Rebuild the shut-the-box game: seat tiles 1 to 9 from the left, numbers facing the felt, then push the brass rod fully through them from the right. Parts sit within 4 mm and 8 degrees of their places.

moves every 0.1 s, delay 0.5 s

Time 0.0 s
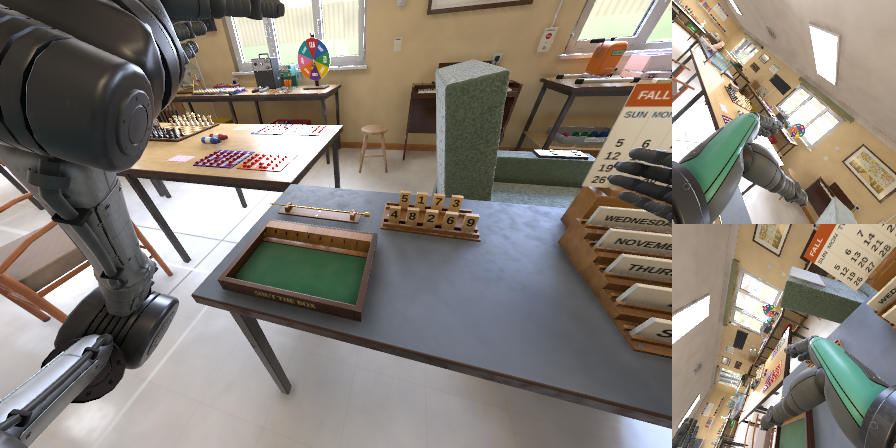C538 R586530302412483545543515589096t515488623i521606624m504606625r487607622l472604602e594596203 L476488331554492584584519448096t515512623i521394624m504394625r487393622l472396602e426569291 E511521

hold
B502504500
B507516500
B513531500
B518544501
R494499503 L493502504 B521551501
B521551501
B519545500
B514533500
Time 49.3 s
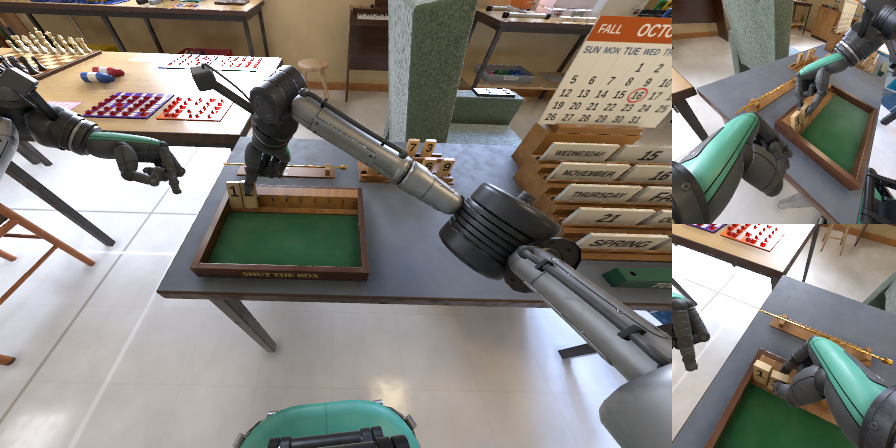C551 R458581341458585469498533594002t515534624i516555626m506545563r490543556l478542551e552554293 L426576334551570450441486420000t521456581i518452625m506457574r490460566l478461560e396561260 E495533

R500500499
Rt501510497i502490496
R500499498t500503499i500497499
R500498497t500499500i500501500
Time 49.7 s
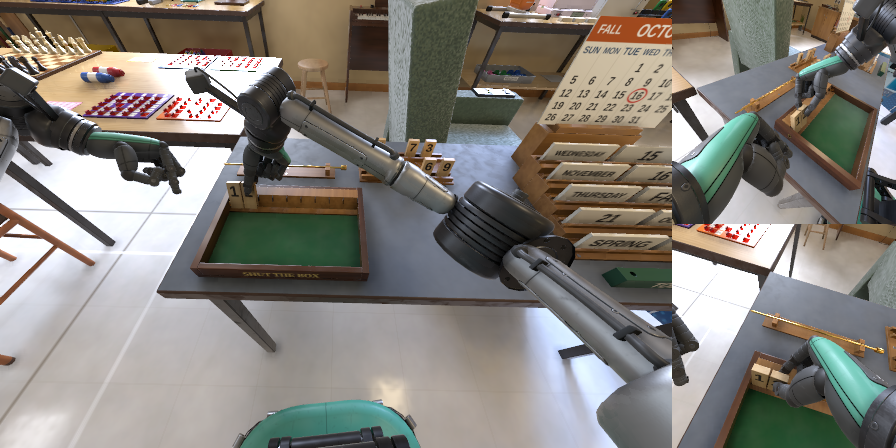C551 R458582342458587472508534594002t515534624i516555626m506545563r490543556l478542551e550554293 L426576334551570450441486420000t521456581i518452625m506457574r490460566l478461560e396561260 E495533

R500497498t500499500i500501500
R500495500t500498500i500501500
R501489503t501498500i500502500
R503483506t500495500i499507499m500500502r500499501l500499501
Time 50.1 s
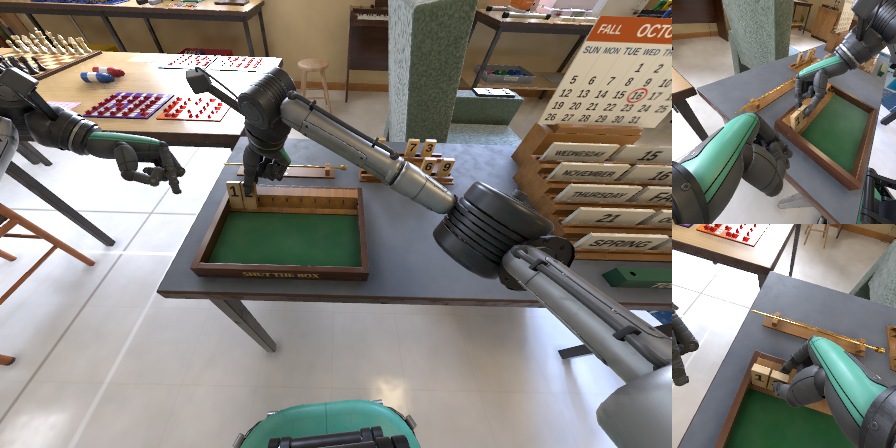C551 R458582342458586472508534594002t515534624i516555626m506545563r490543556l478542551e550554293 L426576334551570450441486420000t521456581i518452625m506457574r490460566l478461560e396561260 E495533

R515480512501499501500t500491500i499511499r500497503l500499504
R529481518503499502500t500494500m500499507r500498506l500499503
R542488521504500502500t500498500m500499504l501499506e534499502
R549494520504500503500t500501500i500501500m500498505r500500503l501499504e541503499
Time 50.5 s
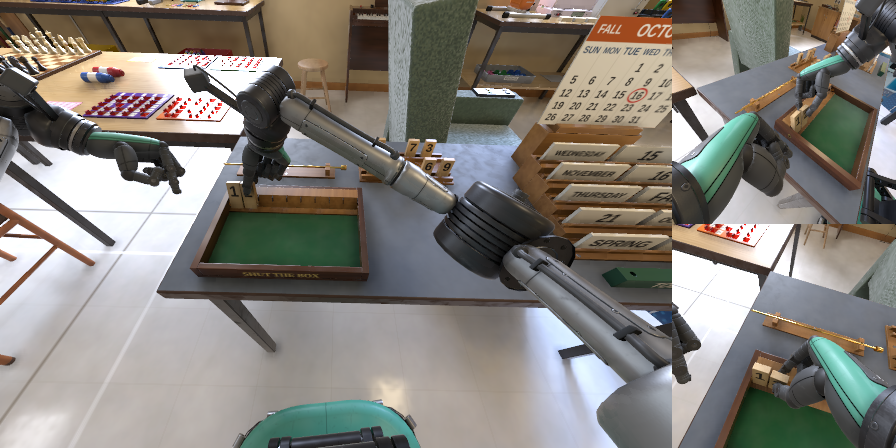C551 R458581341458587472508534594005t515532625i516558626m506545563r490543556l478542551e550554293 L426576334551570450441486420000t521456581i518452625m506457574r490460566l478461560e396561260 E495533

R552497520504500503500m500499504r500500502l501499504
R552498520505500503500r500500502
R552498520505500503500m500500502r500500502
R552498520504500503500m500501502r500500502
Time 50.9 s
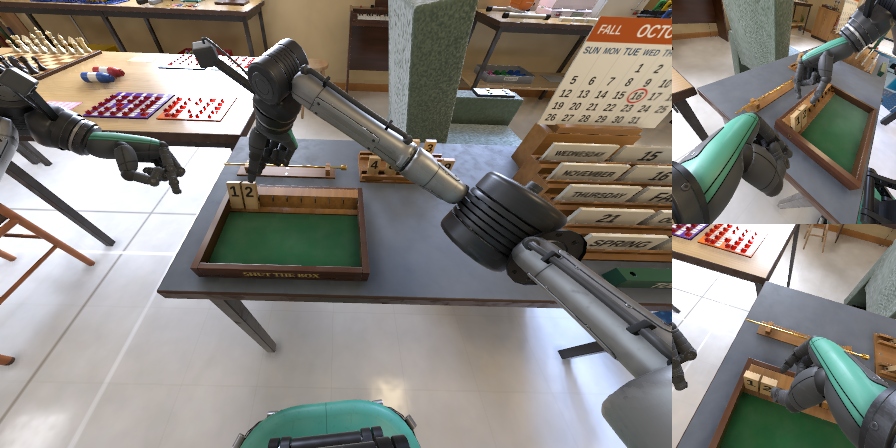C551 R462575345458586473507533594015t515525625i515566625m506545565r490540558l478540554e554551294 L426576334551570450441486420000t521456581i518452625m506457574r490460566l478461560e397561260 E495533

R552497521504500503500r500500502
R552498520505500503500e532500488
R552498520505500503500m500501501
R552498520505500503500
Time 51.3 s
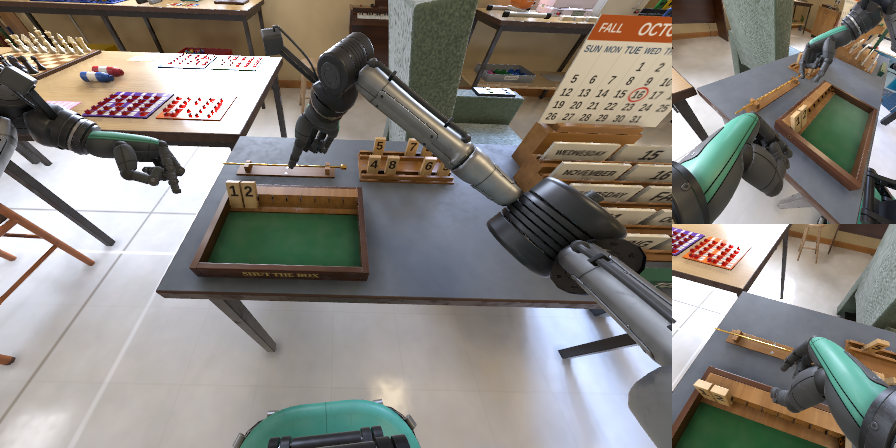C551 R481572353454586478506528596016t515525625i515569625m506542571r490540563l479539559e570553292 L426576334551570450441486420000t521456581i518452625m506457574r490460566l478461560e396561259 E495533

R552498520504500503500m500500501
R552498520504500503500
R552498520505500503500
R552499520505500503500
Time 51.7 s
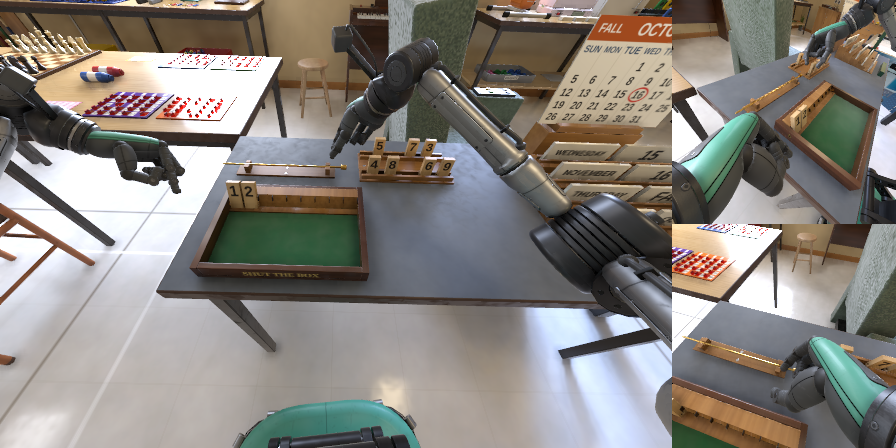C551 R505571363450585484505521598016t515525625i515569625m506543573r490540566l479539560e584554288 L426576334551570450441486420000t521456581i518452625m506457574r490460566l478461560e396561259 E495533

R550500519505500503500
R548501519504500503500e509495496
R546503518504500502500
R545505518504500502500
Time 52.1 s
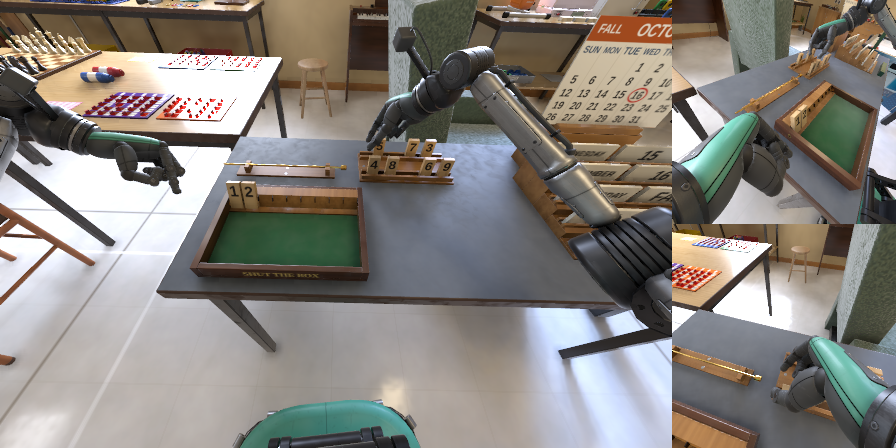C551 R527571372446584490504515599016t515525625i515569625m506543574r490540566l479539560e593555283 L426576334551570450441486420000t521456581i518452625m506457574r490460566l478461560e396561260 E495533

R543507516504500502500
R539508515504500502500
R531506512503501502500
R521504508502501501500
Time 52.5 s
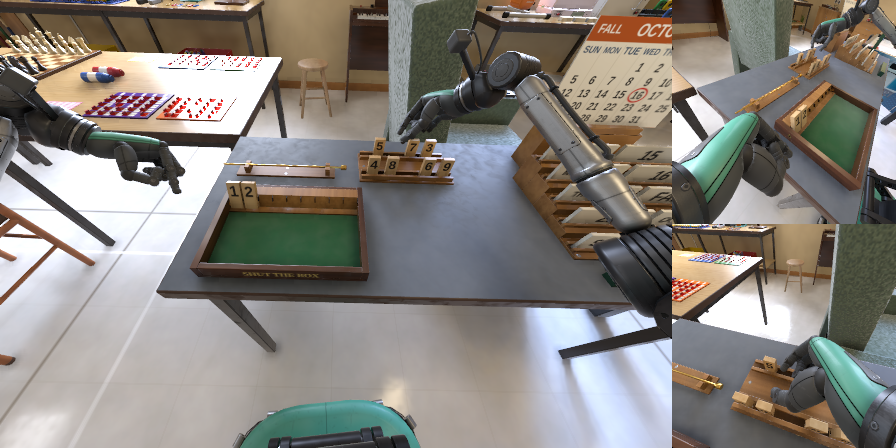C551 R547571380443582495503508600016t515525625i515569625m506543574r490540566l479539560e598554280 L426576334551570450441486420000t521456581i518452625m506457574r490460566l478461560e396561260 E495533

R510501504
R503500501501500500500
hold
hold
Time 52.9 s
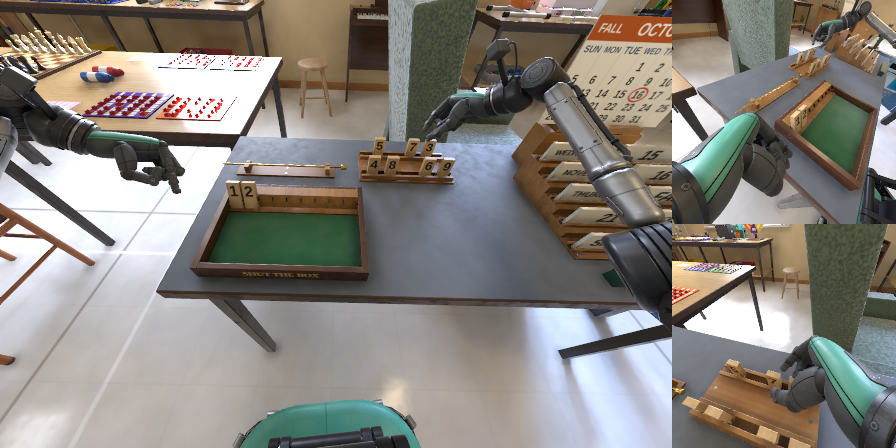C551 R565573387440580499503503600016t515525625i515569625m506543574r490540566l479539560e598552280 L426576334551570450441486420000t521456581i518452625m506457574r490460566l478461560e396561260 E495533

R500508501
R499517501499499500500t500504500i500498500
R499521501t500506500i500495500
R499518502t500506500
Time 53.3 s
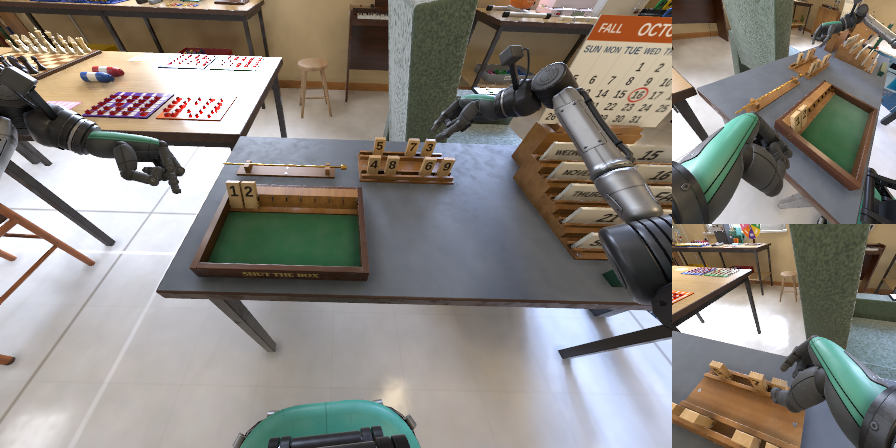C551 R570574389439580501503501600016t515525625i515569625m506543574r490540566l479539560e597551282 L426576334551570450441486420000t521456581i518452625m506457574r490460566l478461560e396561260 E495533

R499511501500500499500t500505500i500495500
Rt499505500i500495500
Rt499505500i500495500
Rt500505500i501495500
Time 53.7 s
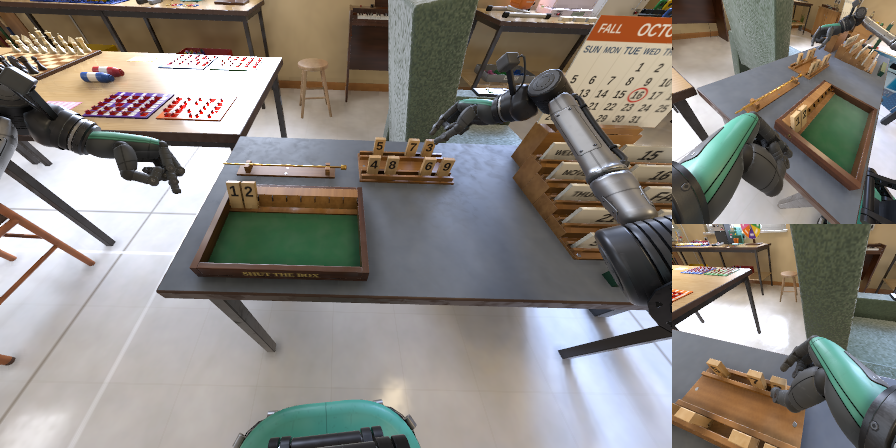C551 R571577390439580501503501600016t515525625i515569625m506543574r490540566l479539560e596552282 L426576334551570450441486420000t521456581i518452625m506457574r490460566l478461560e396561260 E495533

Rt500505500i500495500
R500498500t501504499i501497499
R500491500t501508497i501493497m500500498r500501498l500500499
R500481500t501512495i502489495m500500497r500500497l501500497
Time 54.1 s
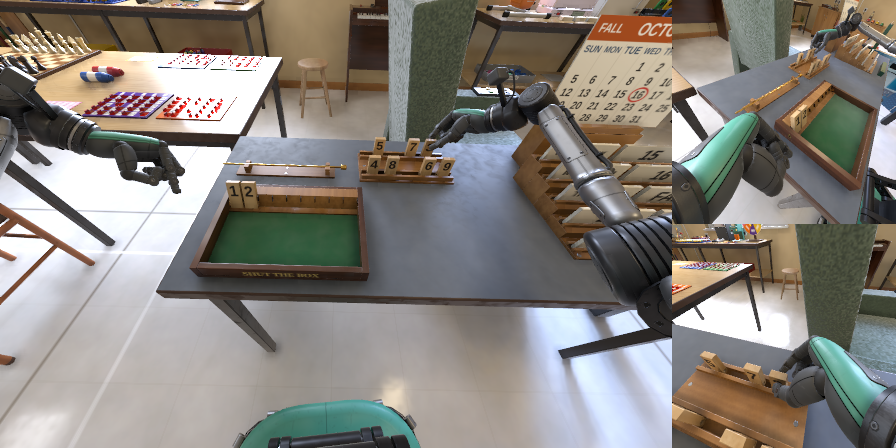C551 R570583390440580500502502600005t515533625i515562626m506543574r490540566l479539560e595553282 L426576334551570450441486420000t521456581i518452625m506457574r490460566l478461560e396561259 E495533

R500465499m500500497r500500497
R498456498i502489496m500500497r500500497l501500497
R486460492498500500500i502489497m500500497r500500497e506487500
R471473485497499500500m500500497r500500497l500500498e508496496
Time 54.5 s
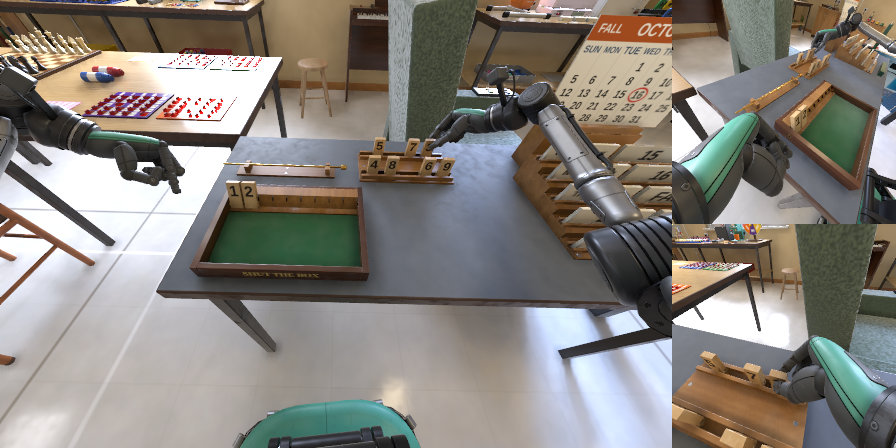C551 R570583390440580500502502600001t515536625i515559626m506543574r490540566l479539560e595553282 L426576334551570450441486420000t521456581i518452625m506457574r490460566l478461560e396561260 E495533

R458487479496499500500m500500497r500500497l500500498e508505493
R452497476495499501500e506510493
R450501475495498501500t502511497m500500497r500501497l500501498
R450502475495498501500
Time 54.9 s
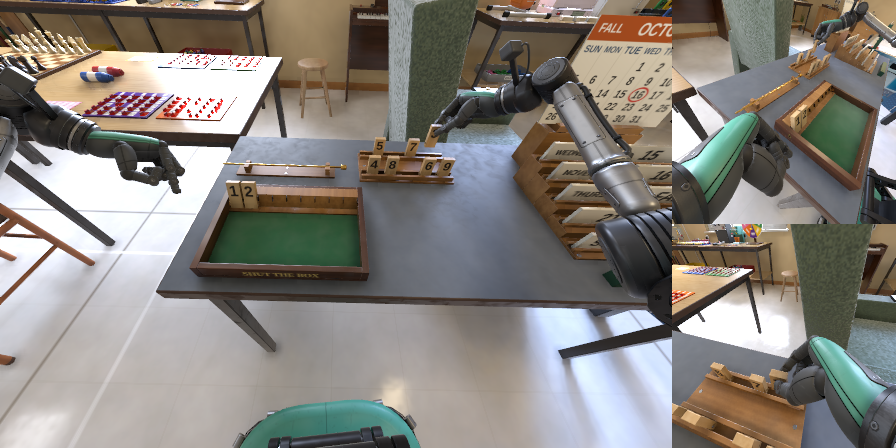C551 R570573390440580500502502600000t515537624i516559625m507544571r490540563l479539557e596549283 L426576334551570450441486420000t521456581i518452625m506457574r490460566l478461560e396561259 E495533

R449501474495498501500m500500497l500501498
R449500474495499500500
R450501475495499500500m500501498r499501499l500501499
R450501475495499501500
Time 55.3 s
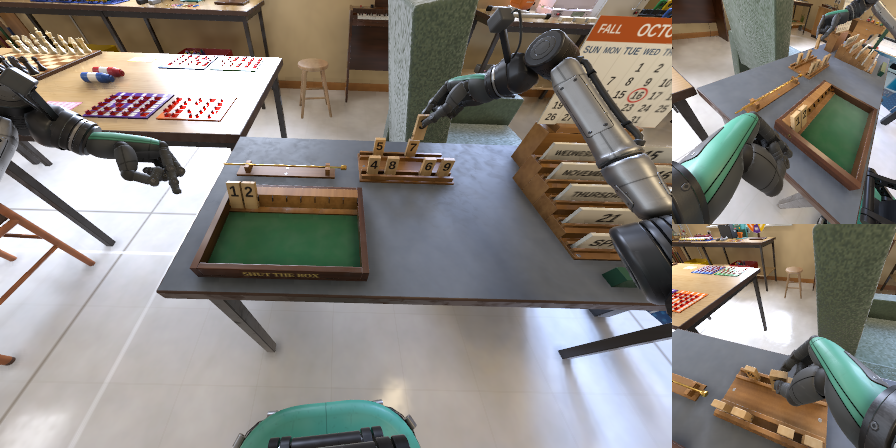C551 R555564382440580495502507600000t515537624i516559626m507544567r490540559l479539554e599550281 L426576334551570450441486420000t521456581i518452625m506457574r490460566l478461560e396561260 E495533

R450501475496498501500e488503506
R449501475496498500500r500502499l500501500e486501508
R449500475495499500500
R449502475495499500500
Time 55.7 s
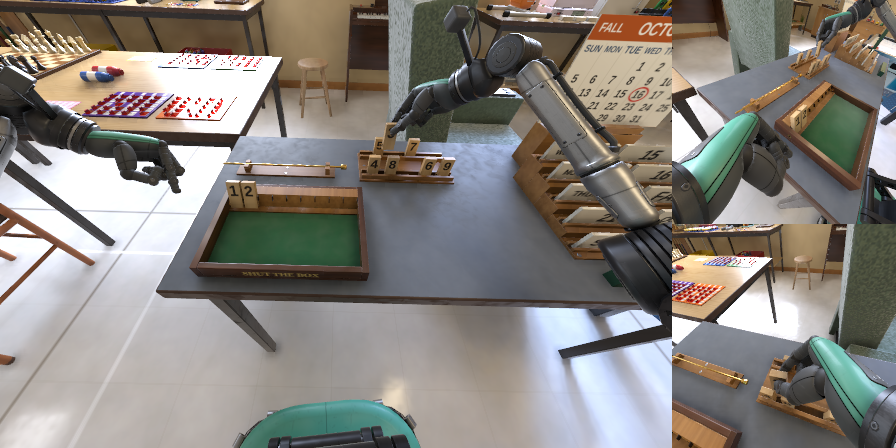C551 R534564372440579489500514599000t515537624i516559626m507544564r490541557l478540552e598553280 L426576334551570450441486420000t521456581i518452625m506457574r490460566l478461560e396561260 E495533

R450501475495498501500
R450501474495498501500
R450500474495499501500
R450501475496499500500
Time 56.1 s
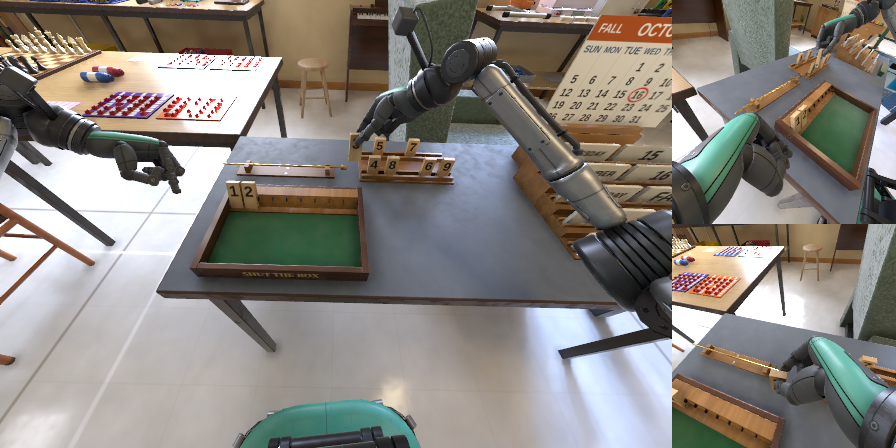C551 R513565361439578483498520598000t515537624i516559626m507545563r490542556l478541551e593555283 L426576334551570450441486420000t521456581i518452625m506457574r490460566l478461560e396561260 E495533

R452505476496499500500e472500508
R455509478496499500500
R466518485
R478526492498500501500
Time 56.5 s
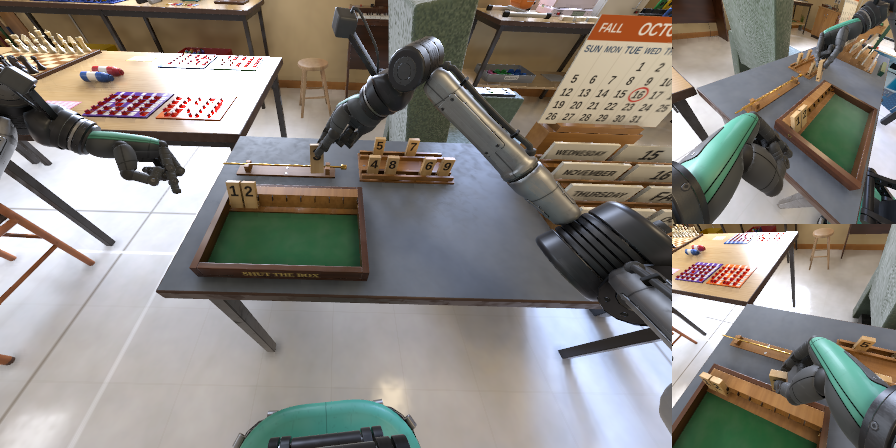C551 R492565351439576476496527596000t515537624i516559626m507545563r490543556l478542551e583556287 L426576334551570450441486420000t521456581i518452625m506457574r490460566l478461560e396561259 E495533

R490528498
R496522500
R500512501
R500504500
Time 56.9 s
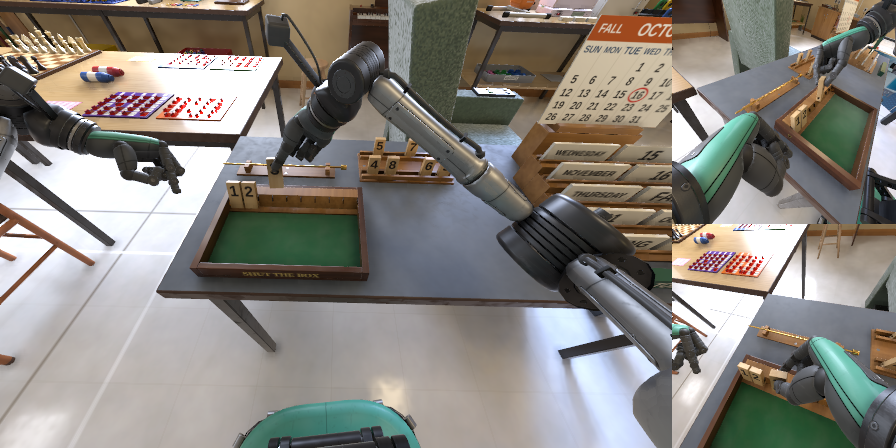C551 R475567342440574471495532595000t515537624i516559626m507545563r490543556l478542551e571557291 L426576334551570450441486420000t521456581i518452625m506457574r490460566l478461560e396561260 E495533

hold
hold
R501501501503500499500
R501503501505501498500
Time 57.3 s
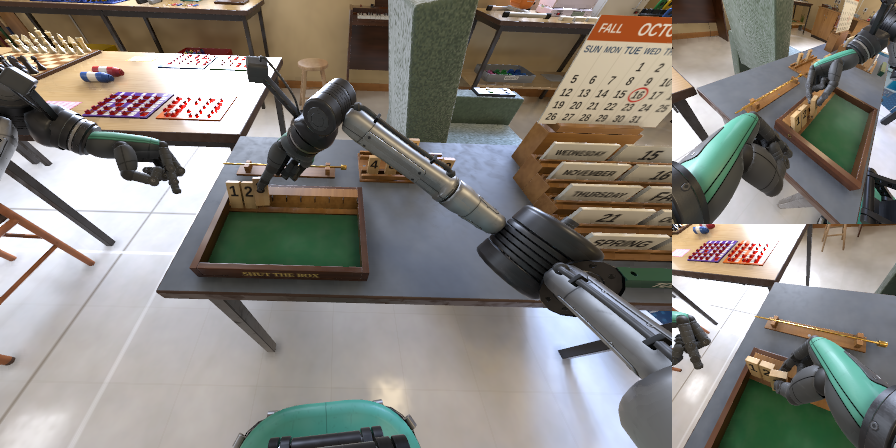C551 R466577339439573469494534594000t515537624i516559626m507545563r490543556l478542551e568561289 L426576334551570450441486420000t521456581i518452625m506457574r490460566l478461560e396561259 E495533

R501504502504501499500
R501503502502501499500
R501502503501507497500
R499502502500513496500
R498502501500511497500
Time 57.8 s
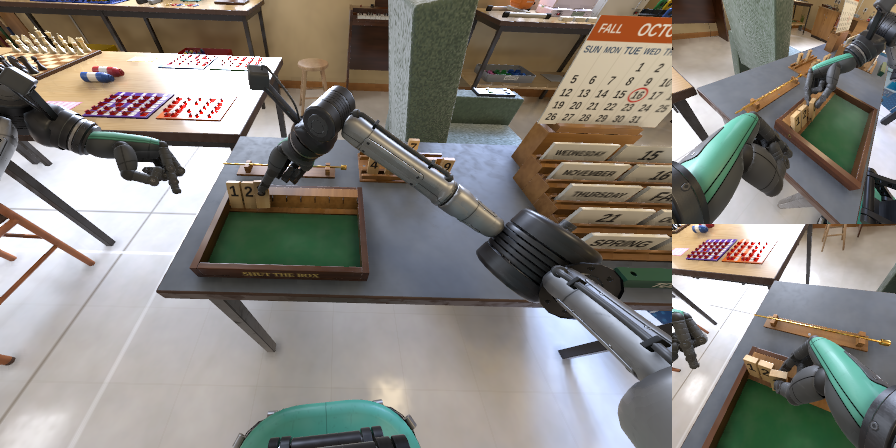C551 R466579339439574471494533594000t515537624i516559626m507545563r490543556l478542551e568562289 L426576334551570450441486420000t521456581i518452625m506457574r490460566l478461560e396561260 E495533

R499502500499505498500t503511496
R500501500
hold
hold
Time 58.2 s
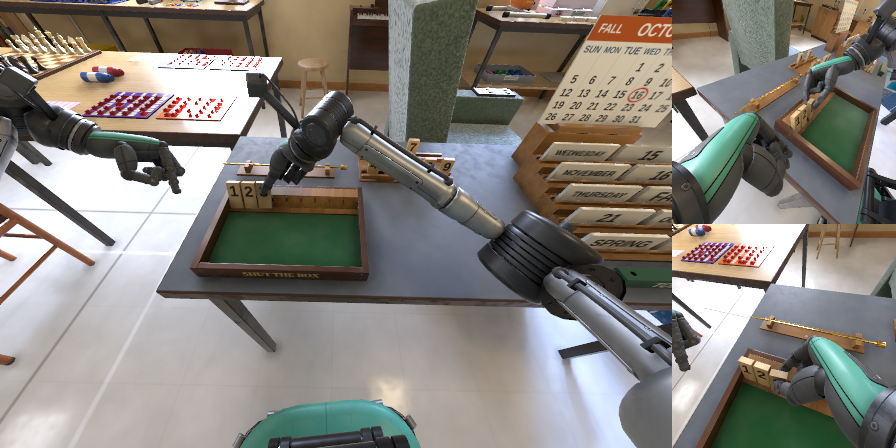C551 R467580341440577476499529596000t515537624i516559626m507545563r490543556l478542551e568562289 L426576334551570450441486420000t521456581i518452625m506457574r490460566l478461560e396561259 E495533

hold
Rt501505498i501494498
R500499499t499500500i500499500
R500498499t500499500i500501500
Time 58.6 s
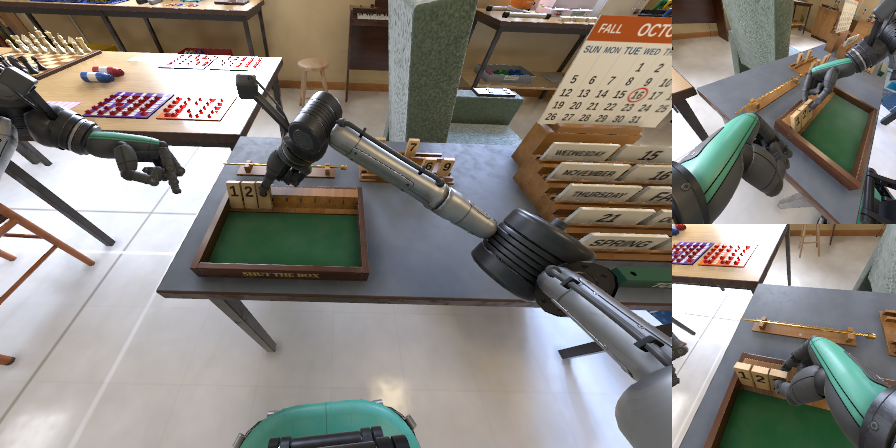C551 R466581341441578481510530595000t516537624i516559626m507545563r490543556l478542551e566562289 L426576334551570450441486420000t521456581i518452625m506457574r490460566l478461560e396561260 E495533

R501496500t500499500i500502500
R501489503t501498500i500502500e501492503
R503483507t500498500i499503500
R515479513502499499500t500492500i499508500m500498503r500498504l501498502
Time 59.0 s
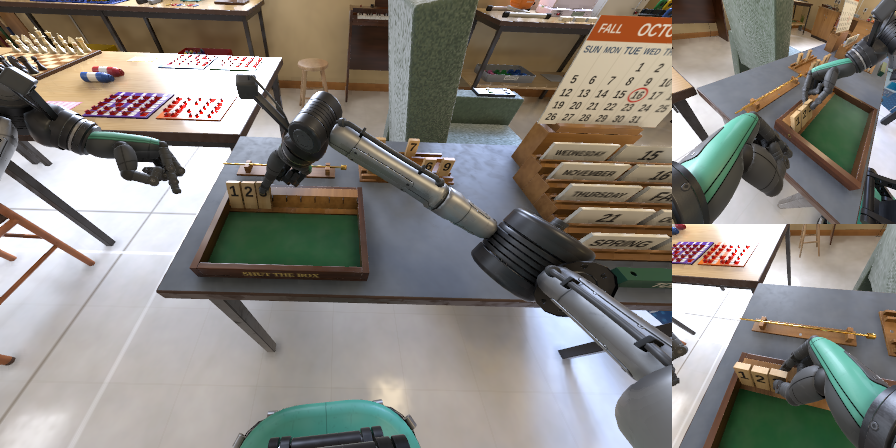C551 R466581341441578481510530595000t516537624i516559626m507545563r490543556l478542551e566562289 L426576334551570450441486420000t521456581i518452625m506457574r490460566l478461560e396561260 E495533

R529480518504498498500t499492500i499506500m500497505l500499503
R543485521506498496500m500499507r500498507l501498505
R550491521506498495500m500500506
R552495521507498495500m500500502r500500504l500500502e534494493
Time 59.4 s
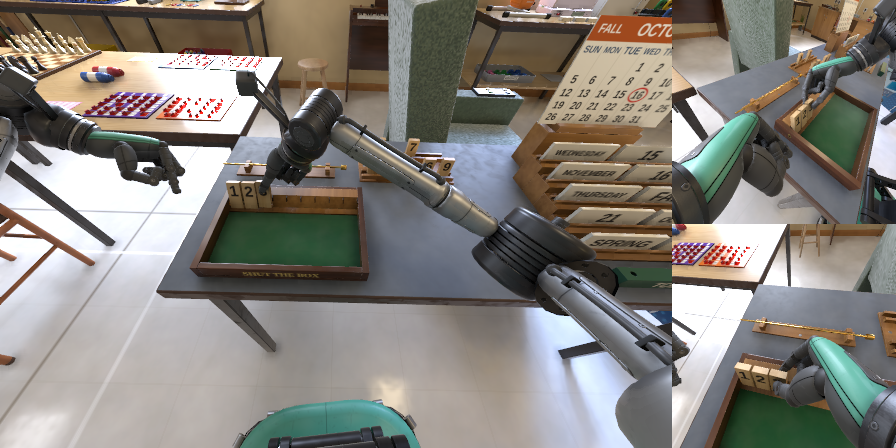C551 R466580341441578481509530595003t516535624i516561626m507545563r490543556l478542551e566561290 L426576334551570450441486420000t521456581i518452625m506457574r490460566l478461560e396561260 E495533

R552496520507497496500m500500502r500500502l500500502e534493491
R552495520507497496500m499500502r500500502
R552495520506498495500r500500502
R551498520506498495500m500501502l501500501
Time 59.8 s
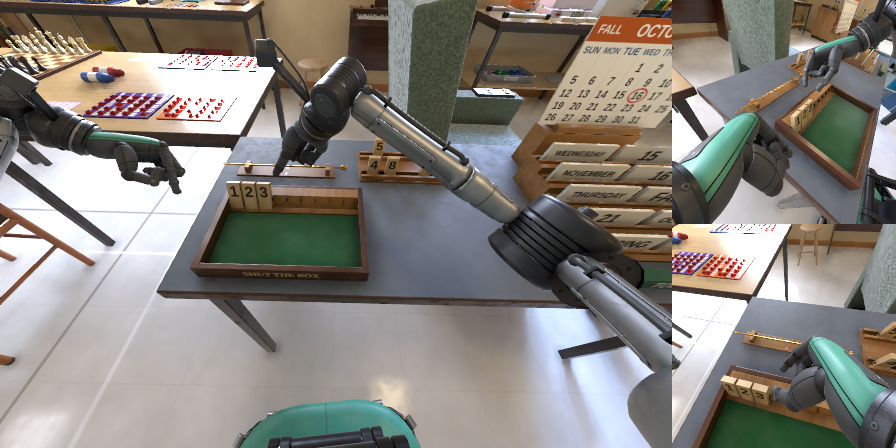C551 R474573347443580483509526596013t515527624i515568626m507542567r490541559l478541554e572557291 L426576334551570450441486420000t521456581i518452625m506457574r490460566l478461560e396561260 E495533

R549500519506498495500l501500501
R546505518506498496500
R542507516506498496500l500500501
R533508512504498497500
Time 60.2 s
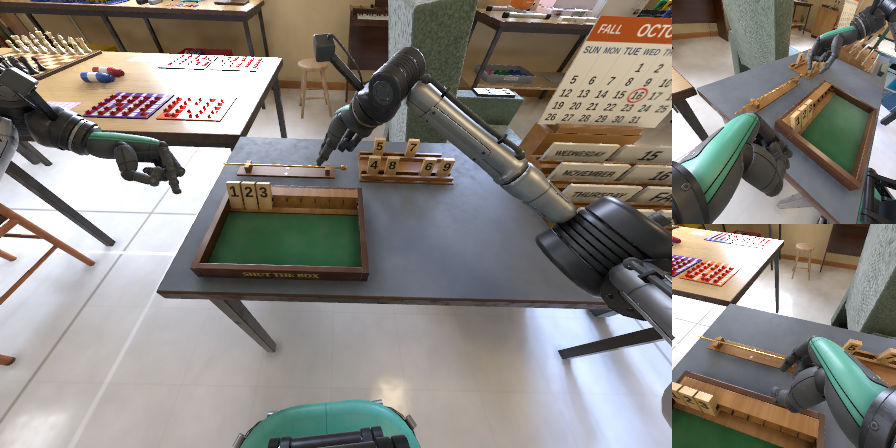C551 R498571357449586490506515599015t515526624i515568626m507542572r490540565l478540558e585555287 L426576334551570450441486420000t521456581i518452625m506457574r490460566l478461560e396561260 E495533

R522505509503499498500
R511503505502500499500
hold
R500500499
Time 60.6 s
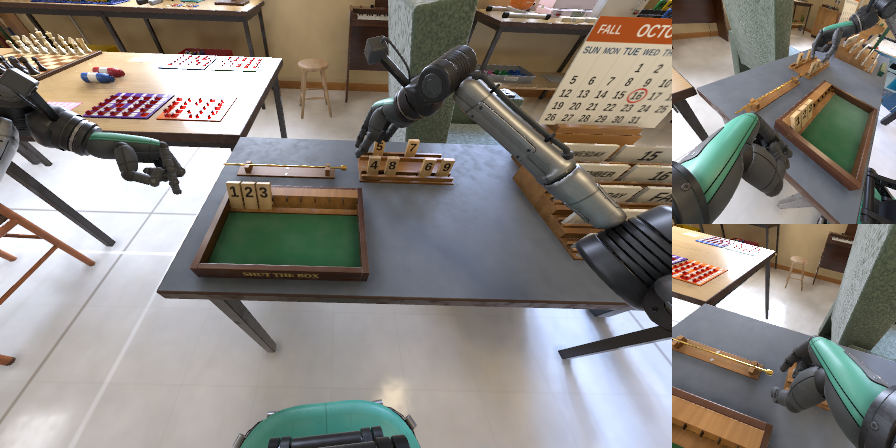C551 R519571365455589496504506600015t515526624i515568626m507543574r490541566l479539559e595554282 L426576334551570450441486420000t521456581i518452625m506457574r490460566l478461560e396561260 E495533

Re502497500
hold
hold
R500509501
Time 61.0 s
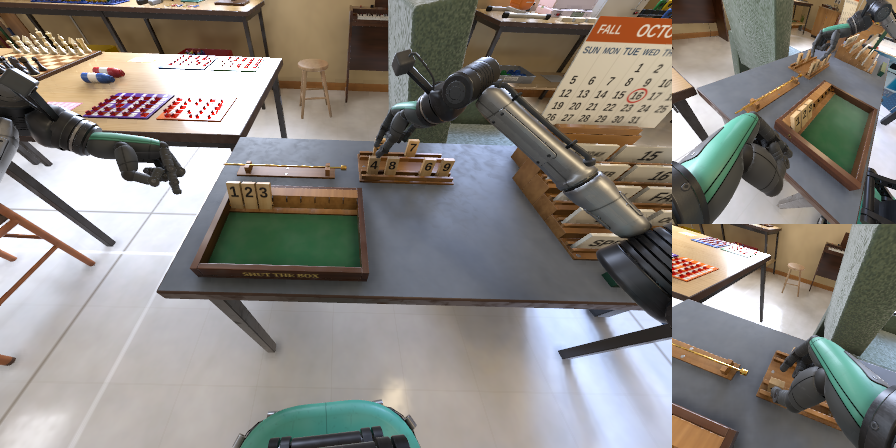C551 R529574369458591499502502600015t515526624i515568626m507543574r490541566l479539559e599554279 L426576334551570450441486420000t521456581i518452625m506457574r490460566l478461560e396561260 E495533

R499518502t500503500i500496499
R499524502499500500500t500505500i500493500
R499520501i500494500
R499513500t500504500i501495500
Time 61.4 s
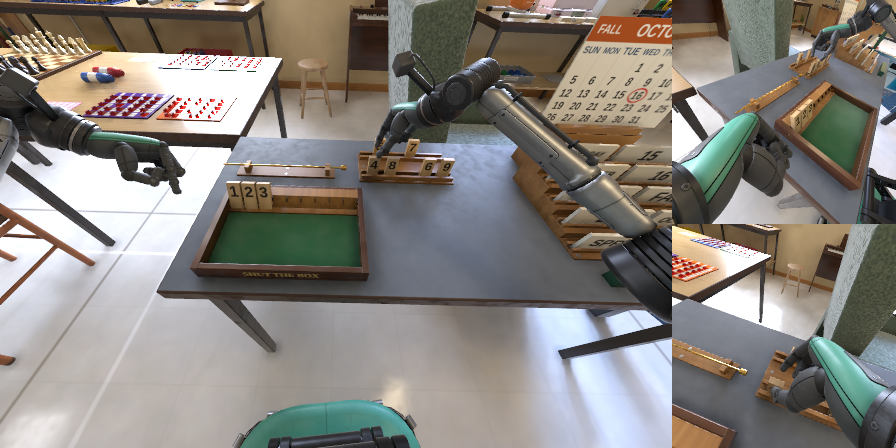C551 R529574369458591500502501600015t515526624i515568626m507543574r490541566l479539559e599553279 L426576334551570450441486420000t521456581i518452625m506457574r490460566l478461560e396561260 E495533

Rt500504500i501494500
Rt500504500i501494500
Rt499504500i500494500
Rt500501500i500497499
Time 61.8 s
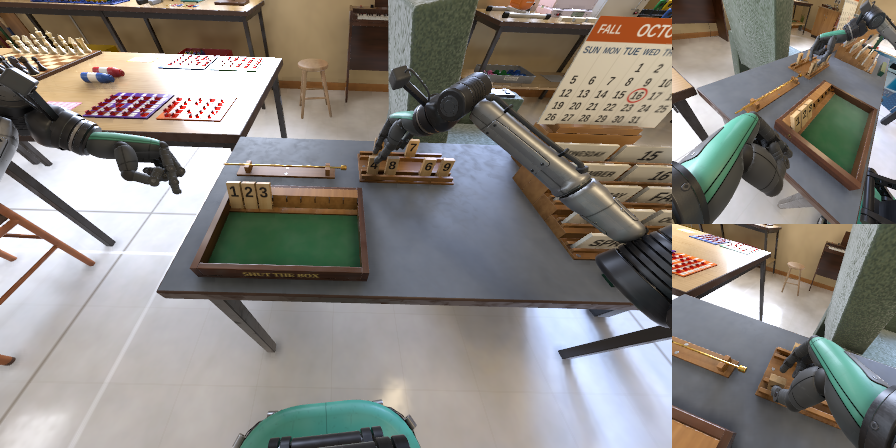C551 R529580370458591499502502600011t515528624i515565626m507543574r490541566l479539559e599555278 L426576334551570450441486420000t521456581i518452625m506457574r490460566l478461560e396561260 E495533

R501498500t501505498i501494497r500500499l500500499
R501492500t501510497i502490496m500500497r500500497l500500497
R500482500t501512496i502489496l501500497
R499468500m500500497r500500497
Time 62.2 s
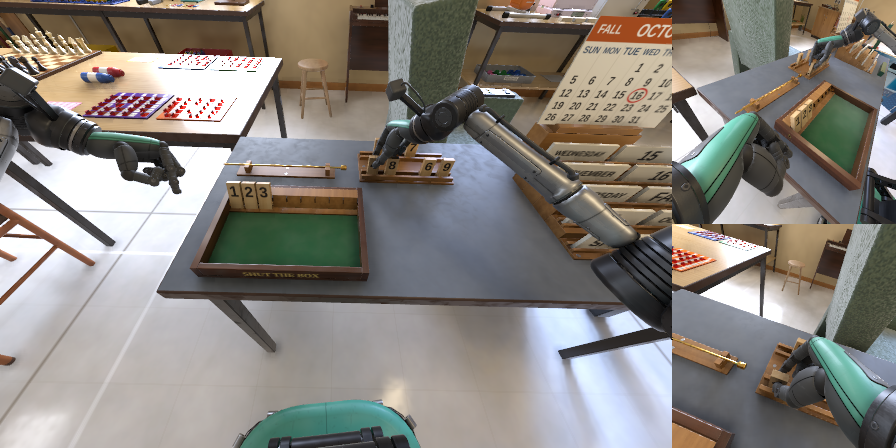C551 R529583370458591499502502600003t515533624i516558626m507543574r490541566l479539559e599557278 L426576334551570450441486420000t521456581i518452625m506457574r490460566l478461560e396561260 E495533

R498459498m500500497r500500497l501501498
R489461493498499500500m500500497l500500498
R477470486495498500500m500500497r500500497l500500498e490486512
R464484480493498500500m500500497l500500498
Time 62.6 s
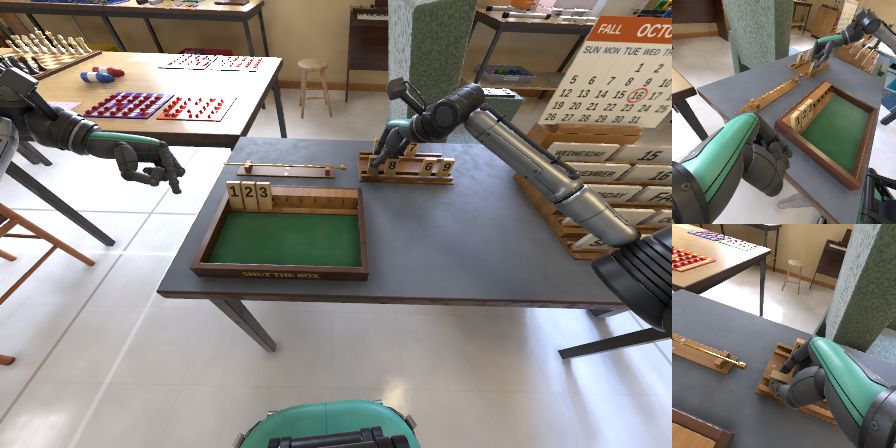C551 R529582370458591499503502600002t515533624i516556625m507543573r490541565l478539558e599556278 L426576334551570450441486420000t521456581i518452625m506457574r490460566l478461560e396561260 E495533

R457495476493498500500m500500497r500501497l500501498
R454502474492498500500
R454502474492498501500m500500497r500501498l500501498
R453501473492498501500
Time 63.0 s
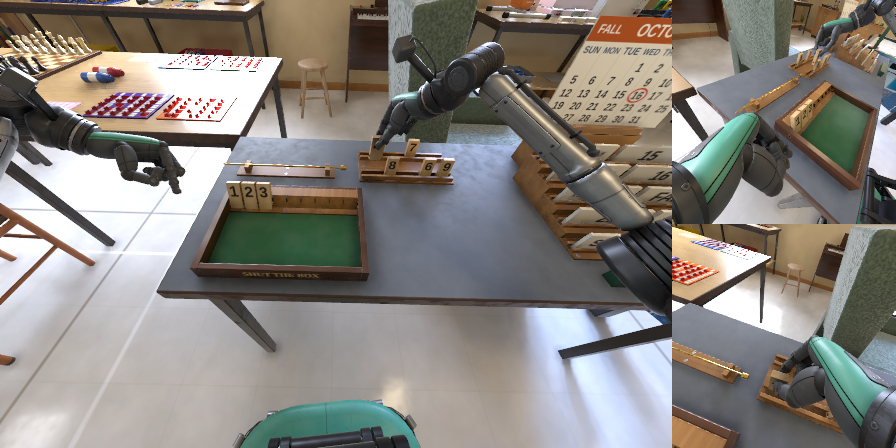C551 R527568369458591498502503600001t515534624i516556625m507544569r490541561l479540555e597552281 L426576334551570450441486420000t521456581i518452625m506457574r490460566l478461560e396561260 E495533

R453502473492498501500e474498511
R454502474491497500500m500501499r499501499l500501499
R455503474491497500500
R457506476492498501500
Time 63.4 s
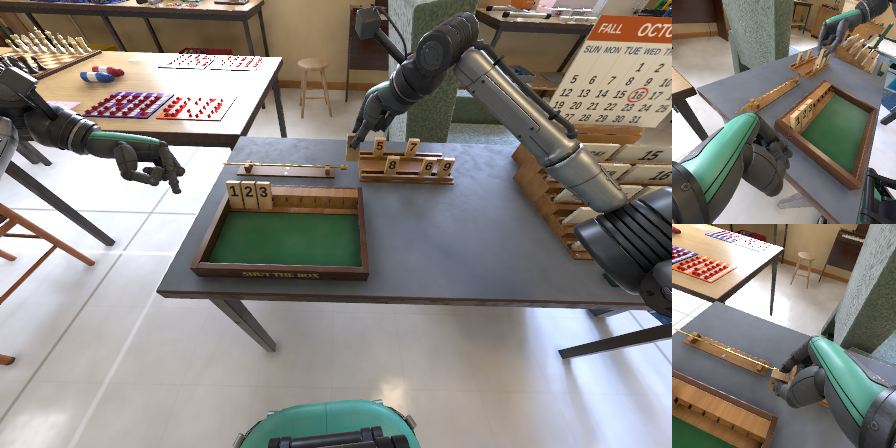C551 R511564360458590488499513599001t515534624i516556625m507544565r490541558l479541553e590550286 L426576334551570450441486420000t521456581i518452625m506457574r490460566l478461560e396561260 E495533

R460512479493499501500
R471520485495499501500
R482526492
R492526498
